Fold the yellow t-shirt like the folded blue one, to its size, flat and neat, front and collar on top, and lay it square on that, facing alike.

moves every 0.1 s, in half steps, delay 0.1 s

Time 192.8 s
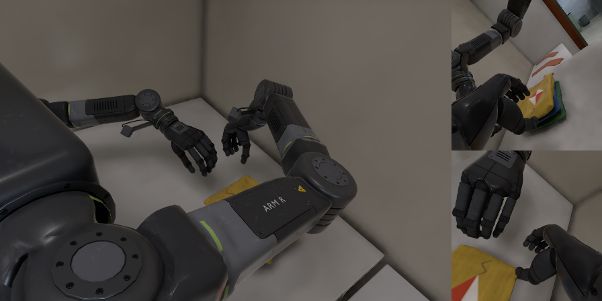C539 R518631411506598481440519577047t515516624i521578626m504578626r487579622l472581609e541578326 L491633396545585473437552558048t515484624i521422625m504422626r487421621l472419609e381612412

R517462472507510504500t500498500i500502500m500502500r500502500l500501500 L489466497499490504500t500502500i500498500m500498500r500498500l500498500
R519462470508510506500t500494500i500506500m500506500r500506500l501503500 L487468496499490504500t500506500i500495500m500495500r500495500l500497500
R519464468510512504500t500498500i500502500m500502500r500501500 L489470497497490503500t500502500i500498500m500498500r500498500
R520466466508512503500t500494500i500506500m500506500r500506500l501504500 L489470497499488501500t500506500i500494500m500494500r500494500l500495500
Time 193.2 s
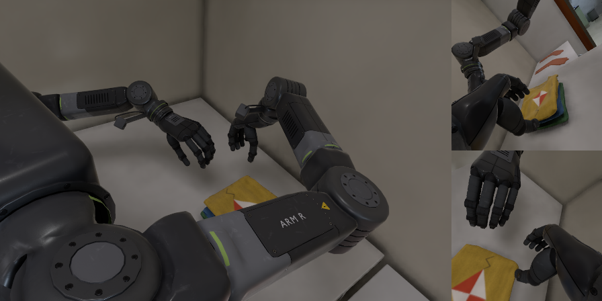C539 R522624405501599487445512583057t515511624i521583626m504583626r487584622l473585609e548577316 L488627397545586475432551552057t515489624i521417625m504417626r487416621l472415609e377608413

R520466466508512503500t500498500i500502500m500502500r500502500l500503500 L487470496499488501500t500502500i500498500m500498500r500498500l500498500
R520466466508514503500t500494500i500506500m500506500r500506500l500506499e527488451 L487470496499488504500t500506500i500494500m500494500r500494500l500496499
R519470465508514503500t501497500i500503500m500503500r500503500l500503499e526488449 L486472497499490504500t500502500i500498500m500498500r500498500l500498500
R520470461508514503500t501493500i500506500m500506500r500506500l500505499 L486472497497488503500t500506500i500494500m500494500r500494500l501496499
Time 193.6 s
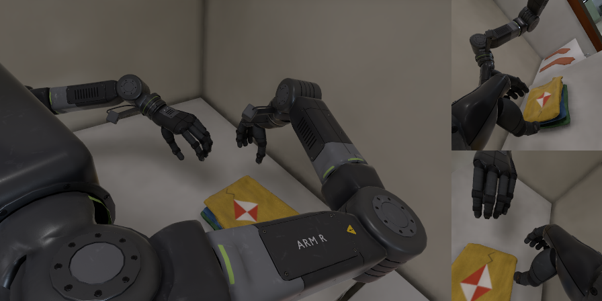C539 R526617399499600493454506588067t515506625i521588626m504588626r487589622l473591609e553575306 L486621396545587478426550546067t515494624i521412626m504412626r487411622l472409609e372604415

R520472458508514503500t500496500i500503500m500503500r500503500l500503499 L487472496497488503500t500502500i500498500m500498500r500498500l501498499
R519472453510516501500t500494500i500505500m500505500r500505500l500505498 L486472494497488503500t500506500i500495500m500494500r500494500l500494498
R519472451510518501500l500503499 L486474494497488503500t500503500i500498500m500498500r500498500l499496499
R519472448508518500500t500495500i499505500m500505500r500505500l500504498 L483474494497488503500t500506500i500494500m500494500r500494500l499493497
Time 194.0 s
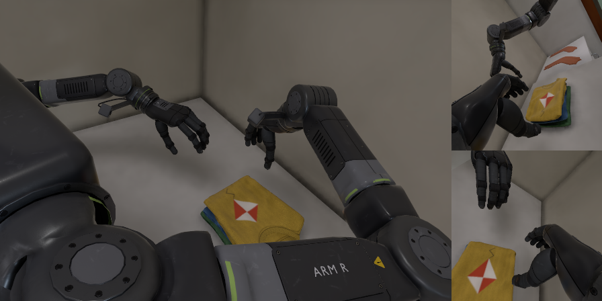C539 R530612390497600500464499593080t515499625i522594626m504594626r487594622l473596607e558574293 L483616396545587480421549538077t515499624i521407626m504407626r487406622l473406607e367600416

R520474446510518499500m500504500 L483474494499488501500t500503500i500498500m500497500r500498500l500497499
R519476445510520499500t500496500i500504500m500505500r500505500l500503498 L483474494499486501500t500506500i500495500m500494500r500495500l500495498e475470505
R520476441510522499500t500497500i500503500m500504500l499505498 L483476494497486503500t500503500i500498500m500497500r500497500l500498499
R520476438510522499500t500496499i500504499m500505499r500505500l499506497 L483476494497486503500t500505500i500495500m500495500r500494500l500496498
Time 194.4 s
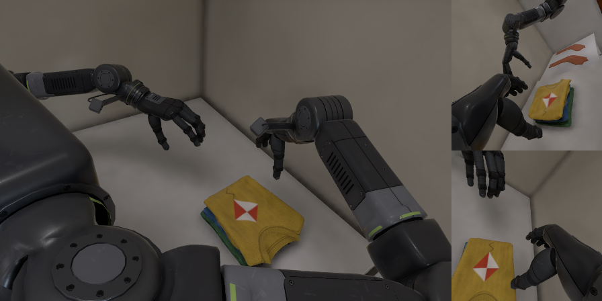C539 R534607379499600508478492597090t515494625i521600626m504599626r487600622l473597606e560572277 L479611395545588483417548529089t515506624i521401626m504401626r487401622l472401605e362595417

R520478438509522497500t500497499i500503499l499505497 L483476494497488503500r500497500l500497498
R516482442509520497500t500496499i500504499m500504500r500504499l499504498 L484478493497488503500t501504499i500496499m500495499r500496500l500496498
R516484448509518497500t500498500i500501500m500501500r500501499 L486482494499488501500r500497500
R514486455506516497500t500497499i500502499m500502500r500503500l499504498 L487486496499490501500t500503499i500497499m500497500r500497500l500498499
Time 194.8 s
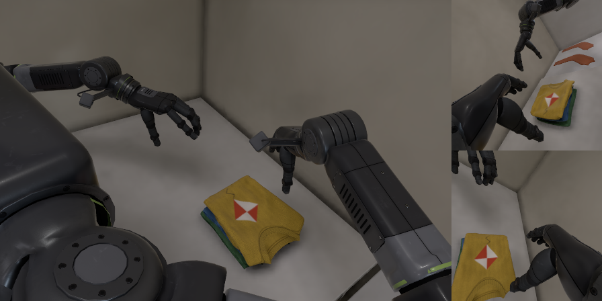C539 R538603367503599515493485599096t515490623i521604625m504604625r487604621l472602604e559570261 L476607394545588486414547520096t515510624i521398625m504396625r487396622l472397603e358591417

R513488462503514497500t500499500i500501500m500501500r500501500l500502499 L489488497499492501500
R509492472503512497500t500498499i500502499m500502500r500502500l500502499 L492490497497494500500m500499500r500498500l500499499
R506494480503508500500t500499500 L494492497t500501500m500499500
R503496489i500501500 L497496500500498500500
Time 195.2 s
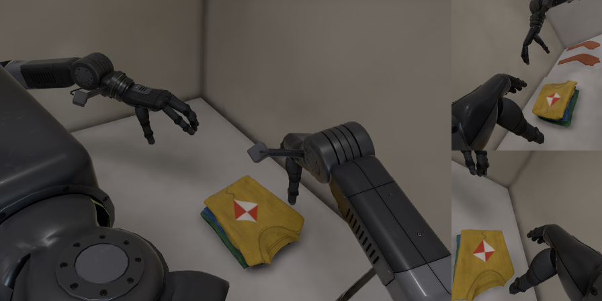C539 R540601361505598517501483598096t515488623i521605624m504606625r487606621l472604602e557569253 L474605394546588487413547516096t515512623i522395624m504394625r487393622l473398604e356589416

R501498496 L500498500
hold
hold
hold
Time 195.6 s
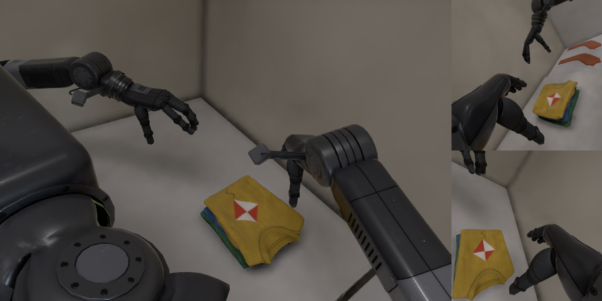C539 R540601360505598517501483598096t515488623i521606624m504606625r487607621l472604602e557569253 L474605394546588487413547515096t515512623i522395624m504393625r487393622l473399604e356589416

hold
L499500501
R501500501
L500500503
hold
L500498500
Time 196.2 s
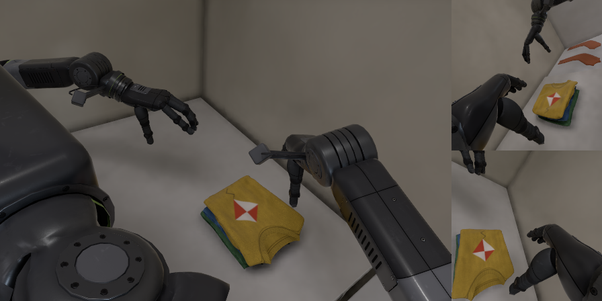C539 R540601360505598517501483598096t515488623i521606624m504606625r487607621l472604602e557569253 L474605394546588487413547515096t515512623i522395624m504393625r487393622l473399604e356588416

hold
hold
hold
hold
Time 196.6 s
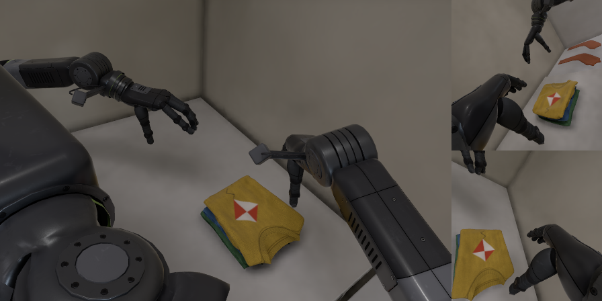C539 R540601360505598517501483598096t515488623i521606624m504606625r487607621l472604602e557569253 L474605394546588487413547515096t515512623i522395624m504393625r487393622l473399604e356588416

hold
hold
hold
hold
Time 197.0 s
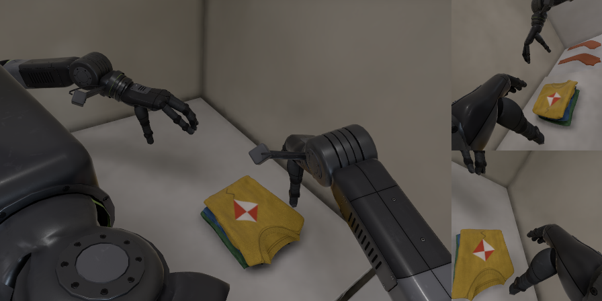C539 R540601360505598517501483598096t515488623i521606624m504606625r487607621l472604602e557569253 L474605394546588487413547515096t515512623i522395624m504393625r487393622l473399604e356588416

done
